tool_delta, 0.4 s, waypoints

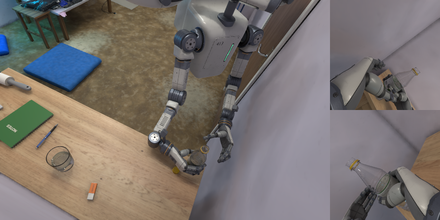R 263 699 262, 100 0 9, 9 0 -100, 32, tips 15 19 124, 21 69 125, 4 64 126, -12 71 121, -27 88 109. L 316 676 312, -85 0 -53, -53 0 85, 93, tips 15 8 124, 21 -101 125, 4 -101 125, -13 -102 122, -28 -101 104. Camera 792, 12 80 58, 99 -15 0

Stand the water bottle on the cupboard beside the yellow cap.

R496500500500500500507t500495500i500505500m500505500r500505500l500503499 L500500500500500500500t500500500i500500500m500500500l500500500
